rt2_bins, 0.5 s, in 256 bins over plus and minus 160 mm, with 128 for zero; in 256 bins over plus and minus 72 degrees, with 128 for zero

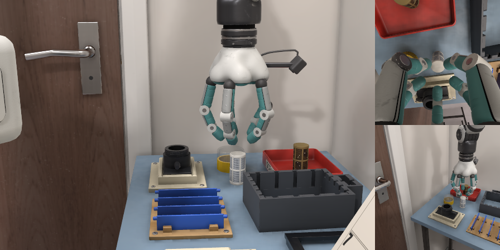R 654 -9 93, 0 0 -100, -91 41 0, 42, tips 0 -29 147, 28 -9 146, 17 23 147, -17 24 147, -27 -9 147. Camera -43 -414 307, 78 58 -24, 59 -81 -1

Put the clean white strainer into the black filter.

0 127 129 100 128 128 128 205 128 132 128 125 129 129 126 125 128 131 124 128 133 130 128
